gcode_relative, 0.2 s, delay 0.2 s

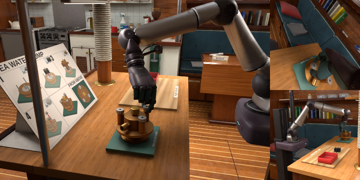R 489 294 111, 0 0 -100, -64 77 0, 15, tips 15 26 124, 15 67 125, 6 45 63, -10 43 56, -22 42 51. Base. Camera 342 964 432, 25 -90 -36, -96 -27 1

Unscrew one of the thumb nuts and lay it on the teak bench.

G91 G1 X0.3 Y-0.8 Z2.1 A-0.2 B-0.3 C-23.8 S17.0
M100 (index) -0.1 1.3 0.0
M100 (middle) 0.0 -0.8 6.5
M100 (ring) 0.0 -0.3 3.3
M100 (little) 0.3 -1.1 2.3
